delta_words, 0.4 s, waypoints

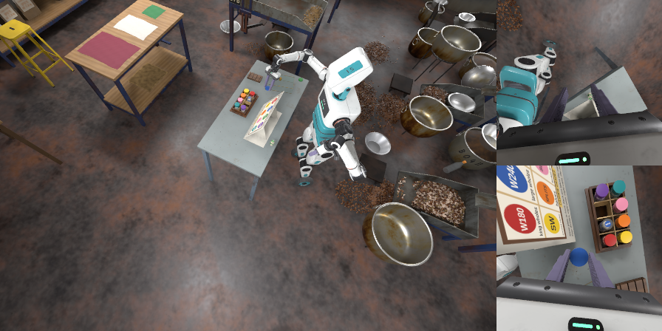R 269 1424 1415, -16 98 -16, -70 0 71, 45. L 533 1258 695, -16 95 25, -85 0 -53, 57. Base. Camera 1615, 6 91 42, 100 -7 0

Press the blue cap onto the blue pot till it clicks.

R left 82 up 19 near 5 cw 16 close 9 L right 0 tipaway 0 B500500500
